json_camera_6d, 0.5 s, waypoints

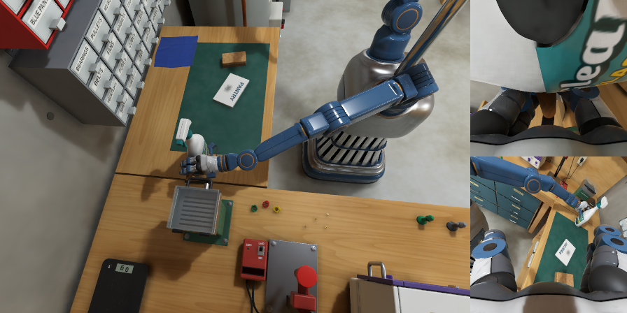R 227 -570 826, -4 100 7, -94 -1 -34, 115, tips 0 -72 116, 15 70 117, -15 70 117. L -168 46 875, -97 16 15, 21 40 90, 2, tips 0 13 116, 15 -11 119, -15 -12 120. Camera 1762, -9 -38 -92
{"right": {"position": [0.227, -0.570, 0.826], "rotation": [0.335, 0.082, -0.939, -0.942, -0.009, -0.337], "gripper": 0.115, "thumb": [0.000, -0.072, 0.116], "index": [0.015, 0.070, 0.117], "middle": [-0.015, 0.070, 0.117]}, "left": {"position": [-0.168, 0.046, 0.875], "rotation": [-0.086, -0.904, 0.419, 0.206, 0.395, 0.895], "gripper": 0.002, "thumb": [0.000, 0.013, 0.116], "index": [0.015, -0.011, 0.119], "middle": [-0.015, -0.012, 0.120]}}

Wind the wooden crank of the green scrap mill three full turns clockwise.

{"right": {"position": [0.227, -0.570, 0.826], "rotation": [0.336, 0.082, -0.938, -0.941, -0.009, -0.338], "gripper": 0.115, "thumb": [0.000, -0.072, 0.116], "index": [0.015, 0.070, 0.117], "middle": [-0.015, 0.070, 0.117]}, "left": {"position": [-0.105, 0.079, 0.919], "rotation": [0.025, -0.897, 0.442, 0.537, 0.385, 0.751], "gripper": 0.000, "thumb": [0.000, 0.013, 0.116], "index": [0.015, -0.011, 0.119], "middle": [-0.016, -0.007, 0.119]}}
